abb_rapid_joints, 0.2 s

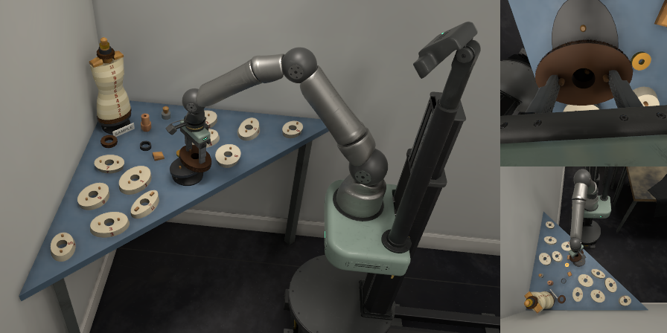R joints 21 37 12 91 -9 52 -50, 592 -121 88, 0 0 -100, 70 -71 0, 66. Torso joints 392. Base. Camera 352 1249 1364, 3 -72 -69, -99 -9 6
MoveAbsJ [20.8,37.4,12.0,91.1,-9.1,52.5,-50.1], vmax, fine, tool0;
g_MoveTo 66.2;
Set_torso [391.6];
Set_base [0.0,0.0,0.0];

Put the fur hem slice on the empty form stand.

MoveAbsJ [20.6,37.9,11.9,91.3,-9.2,51.7,-49.9], vmax, fine, tool0;
g_MoveTo 60.7;
Set_base [-0.3,0.0,0.0];
